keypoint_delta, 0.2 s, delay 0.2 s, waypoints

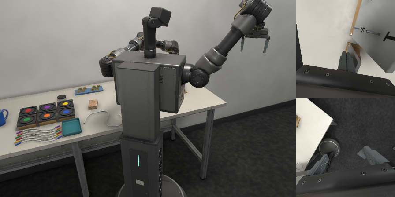R 593 374 1275, 0 100 0, 94 0 -33, 110. L 203 721 1614, 10 98 -15, -35 17 92, 0. Base. Camera 823, -1 47 88, 100 2 0

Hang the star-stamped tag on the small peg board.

R500499501 L497500503503500499500502507 B500500500
